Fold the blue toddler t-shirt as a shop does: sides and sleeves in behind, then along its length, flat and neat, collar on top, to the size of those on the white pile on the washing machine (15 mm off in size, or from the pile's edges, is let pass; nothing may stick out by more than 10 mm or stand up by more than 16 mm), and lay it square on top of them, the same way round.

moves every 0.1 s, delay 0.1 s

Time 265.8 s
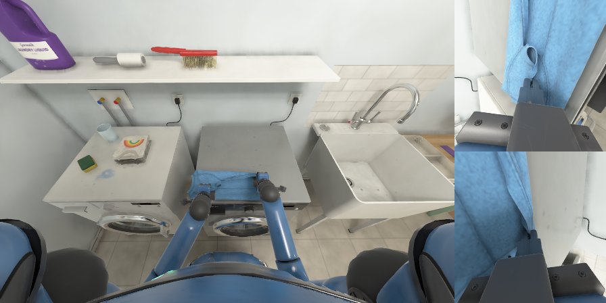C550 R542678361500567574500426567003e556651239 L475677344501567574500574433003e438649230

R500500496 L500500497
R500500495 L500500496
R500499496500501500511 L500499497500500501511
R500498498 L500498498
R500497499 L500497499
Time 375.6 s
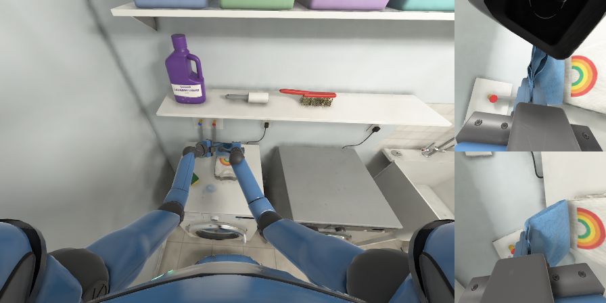C550 R513675411503551586498586449009e540641287 L488674411561543566498585447008e449638294

R500508487501500500500 L500508486
R500506488 L500507488501501500500
R500506488501500500500 L500506488
R500505489 L500505489501500500500
R500504491 L500504491
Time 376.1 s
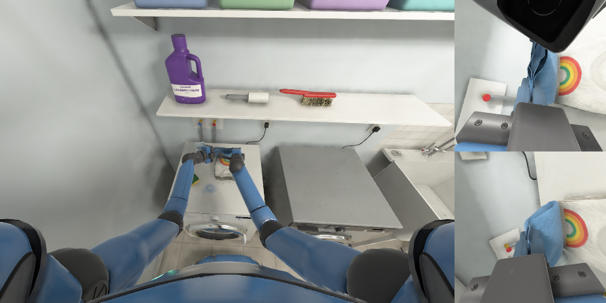C550 R513679405502550586498586450009e541644280 L488678405562542567498586448008e448642287

R500502495 L501502495
hold
hold
hold
hold
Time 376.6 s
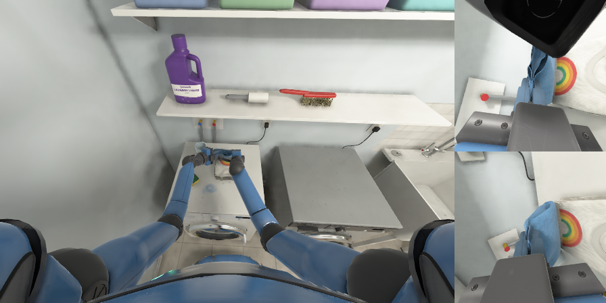C550 R513679403502550586498586450009e542645279 L488679404562541567498586448008e448643285

hold
hold
hold
hold
hold
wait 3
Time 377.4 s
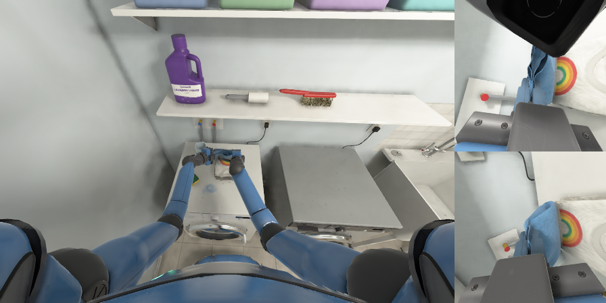C550 R513679404502550586498586450009e542645279 L488679404562541567498586448008e448643286

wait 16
R501502497 L499501497
R501504494501500500500 L499504495
R500505492 L500506493501500500500
R500506491 L500507491
R500508490501500500500 L500508489
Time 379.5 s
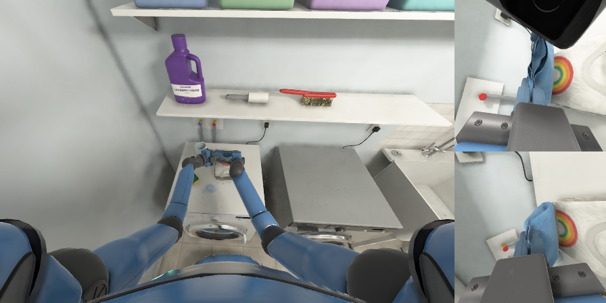C550 R513682400502550587498587450009e543646276 L488682401562541567499586449008e448644283

R500509490 L500509489501500500500
R500510489502500500500 L500510489502500500500
R500512488 L500511488
R500513488502500500500 L500512488502500500500
R500513488 L500513488502500500500
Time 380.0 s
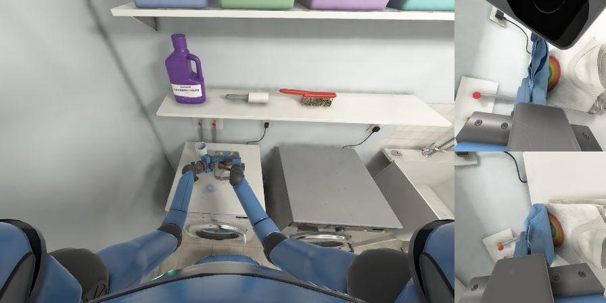C550 R513688394502547588498588453009e544648271 L488687395562539568498587451008e448646277

R500514488502500500500 L500514488502500500500
R500513488503500500500 L500514488502500500500
R500514488503500499500 L500514488503500500500
R500514489 L500514489503500500500
R500513491502500500500 L501514490502500500500
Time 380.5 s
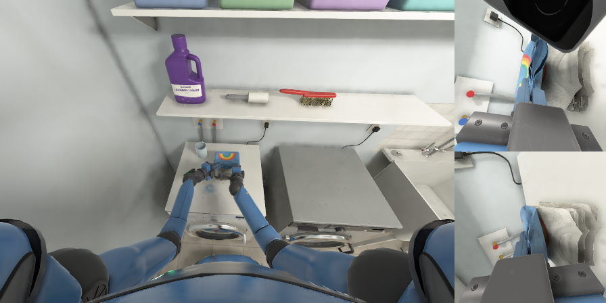C550 R513696388503544590499590456009e545649266 L488696388562536570499589455008e448648272

R500513491502500500500 L500513492502500500500
R500512492502500500500 L500512493
R500511494 L500511493501500500500
R500510495501500500500 L500510494
R500509495 L500509495501500500500
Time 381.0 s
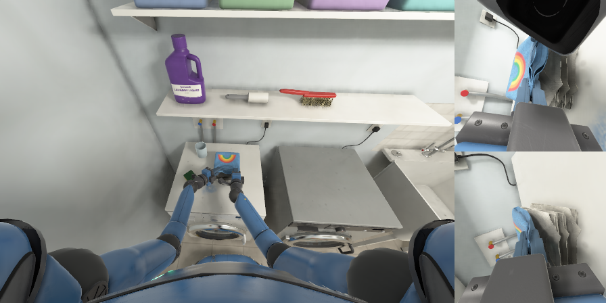C550 R513702384503541591499591459009e546649265 L488702385562535571499590457008e448648270

R500507496501500500500 L500507496
R500505497 L500506497
hold
L500500500
R500500500
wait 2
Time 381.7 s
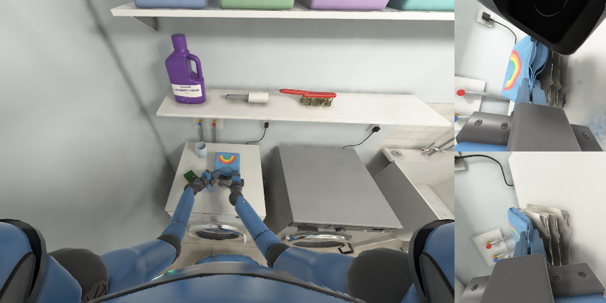C550 R513705383503541591499591459009e546649265 L488704384562534571499591458008e448648271

hold
R501499501 L501500500
R501499502500500501500 L502500500501499500500
R502500502500499501500 L502500500
R502500503 L502500501500499500500
R502500503501498500500 L502500502500498500500
R502499503 L502500501500498500500
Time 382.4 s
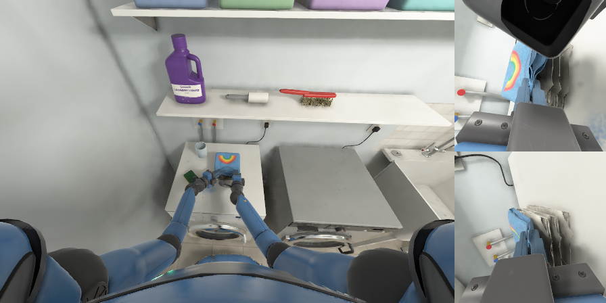C550 R514705385501540591499591460009e546649265 L489704384560534573500591458008e448648271

R503500502500499500500 L502500500
R502499502500499500500 L502499501500499500500
hold
hold
hold
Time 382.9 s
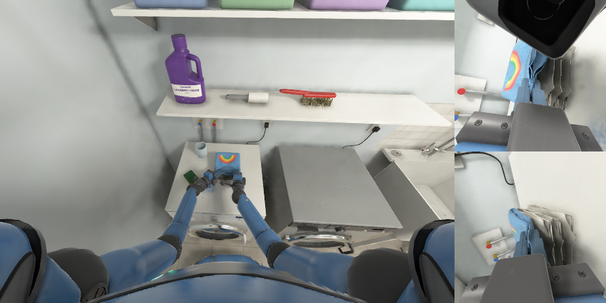C550 R515705385499541591499591459009e546649265 L489704385559534573500591458008e449648270

R500499500500500500505 L500498501500500500505
R500497501500500500512 L500497501500500500513
R500496502 L500496502
R500496502500500500511 L500496502500500500522
R500496502 L500495502
R500497501 L500496502
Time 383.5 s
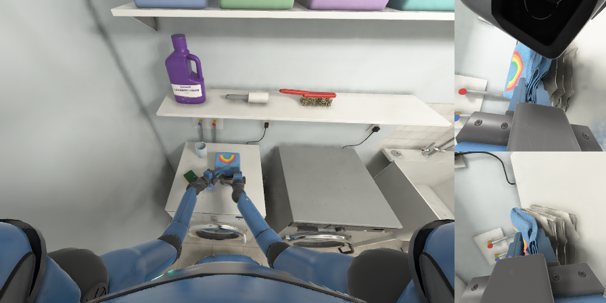C550 R514703386499541591500591459030e546649266 L489702386559534573501591458030e449648270

hold
L500499500
R500500498 L500500497
R500500495 L500500495
R500500493 L500499493
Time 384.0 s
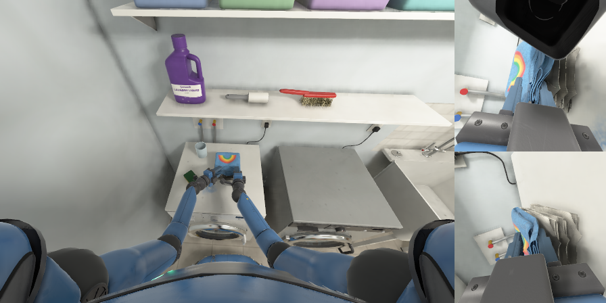C550 R515703386499541591500591459030e547649264 L489702385559534573501591458030e449649269

R500500492 L500499492
R500500491 L500501491
R500500490 L500501490
R500500489 L500500489
R500500488 L500500488
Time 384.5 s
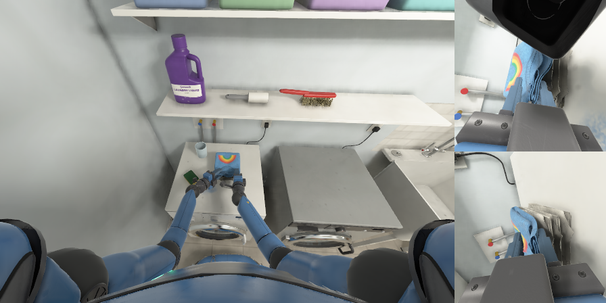C550 R515703380499541591500591459030e548650260 L489702380559534573501591458030e448650264

R500500488 L500500488
R500500488 L500500488
R500499489 L500500489
R500499490 L500500490
R500500491 L500500491
